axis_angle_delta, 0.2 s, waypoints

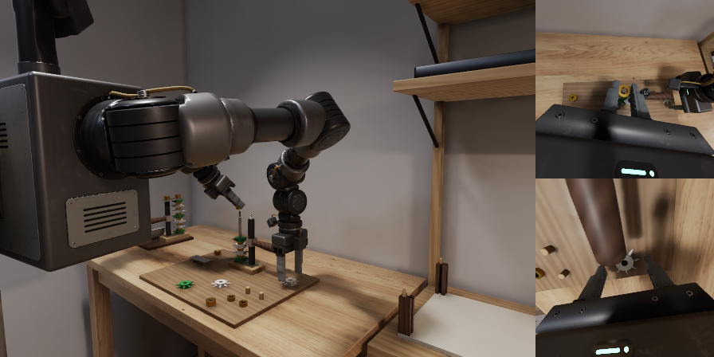R 567 -215 44, 0 0 -100, 99 -15 0, 67. L 604 -7 220, 64 -30 -71, -42 -91 0, 19. Base. Camera -258 -667 418, 84 53 -11, 53 -84 -2

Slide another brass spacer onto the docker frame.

right position: -0.1 0.1 0.1; rotation: -0.18 -0.95 -0.27 0.3
left position: 0.1 -0.2 -0.8; rotation: 0.56 -0.44 -0.70 0.5; gripper: 1.2
base: 0.0 0.0 0.0
